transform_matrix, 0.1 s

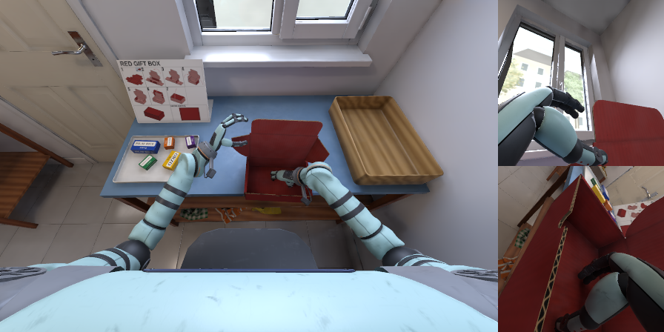R 384 -135 775, 15 -6 -99, 47 89 1, 60, tips 12 2 105, 17 75 105, 4 75 106. L 454 16 1008, 29 -94 -19, -55 0 -83, 60, tips 13 -3 105, 18 -76 105, 3 -76 105. Base. Head 0 56. Camera 95 1 1410, 50 0 -87, 0 -100 0
right matrix: -0.873 0.465 0.149 0.384 0.461 0.885 -0.063 -0.135 -0.161 0.014 -0.987 0.775; gripper: 0.060; thumb: 0.012 0.002 0.105; index: 0.017 0.075 0.105; middle: 0.004 0.075 0.106
left matrix: -0.783 -0.552 0.286 0.454 -0.341 -0.002 -0.940 0.016 0.519 -0.834 -0.186 1.008; gripper: 0.060; thumb: 0.013 -0.003 0.105; index: 0.018 -0.076 0.105; middle: 0.003 -0.076 0.105
base: 0.000 0.000 0.000
head: 0.001 0.977

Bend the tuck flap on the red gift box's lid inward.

right matrix: -0.874 0.465 0.142 0.384 0.459 0.885 -0.071 -0.136 -0.158 0.003 -0.987 0.767; thumb: 0.012 0.003 0.104; index: 0.018 0.075 0.106; middle: 0.004 0.075 0.105
left matrix: -0.805 -0.515 0.294 0.459 -0.346 0.005 -0.938 -0.014 0.482 -0.857 -0.182 1.006; thumb: 0.012 -0.003 0.105
